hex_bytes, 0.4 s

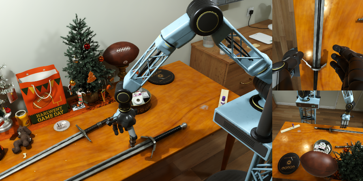R -79 918 924, -1 100 0, -51 -1 86, 89, tips 0 -57 176, 30 55 178, 0 55 178, -30 55 178. Camera 1060, -2 57 82, 100 3 0

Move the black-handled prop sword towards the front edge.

80080379A80080080068A800800800800800800800800800800800800
